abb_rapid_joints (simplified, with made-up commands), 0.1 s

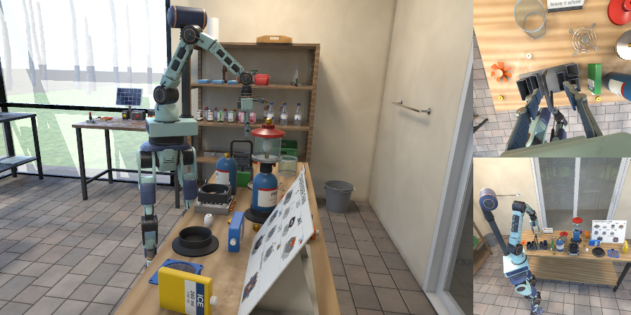R joints -38 25 21 109 -12 45 -6, 298 385 242, 3 4 -100, 95 -32 1, 56. Torso joints 444. Base. Camera 1916 -292 573, -90 35 -26, 35 94 3
MoveAbsJ [-37.6,24.9,21.2,109.3,-12.3,44.9,-5.8], v10, fine, tool0;
g_MoveTo 56.2;
Set_torso [443.8];
Set_base [0.0,0.0,0.0];

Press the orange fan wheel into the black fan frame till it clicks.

MoveAbsJ [-43.6,26.4,22.0,107.4,-13.0,46.2,0.0], v300, fine, tool0;
